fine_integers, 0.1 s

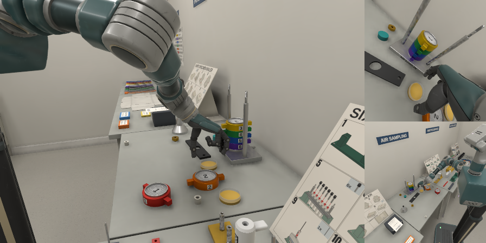R 462 -318 54, -3 -6 -100, 90 -44 1, 79, tips 15 -1 124, 24 93 125, 6 94 125, -10 40 66, -22 39 60. Base. Camera -11 -833 388, 56 77 -31, 80 -60 -5
46243,-31774,5421,26338,16333,-881,7917,1483,-65,12440,2390,9312,12508,599,9393,12505,-1006,4020,6593,-2165,3902,5960,0,0,0

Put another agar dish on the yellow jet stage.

46227,-31773,4349,26339,16321,-876,7076,1482,435,12440,2390,8976,12517,599,8893,12504,-1009,4027,6557,-2143,3895,5965,-6,-3,0
